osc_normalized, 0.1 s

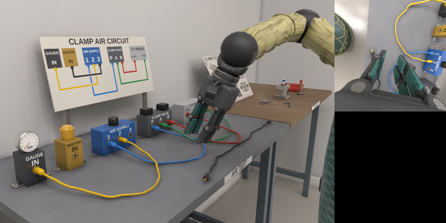R 508 13 133, 35 18 -92, 94 -3 35, 32. Camera 52 607 377, 67 -70 -25, -72 -69 0

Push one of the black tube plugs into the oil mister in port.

[-0.047, -0.079, -0.019, -0.058, 0.033, 0.124, 0.44]
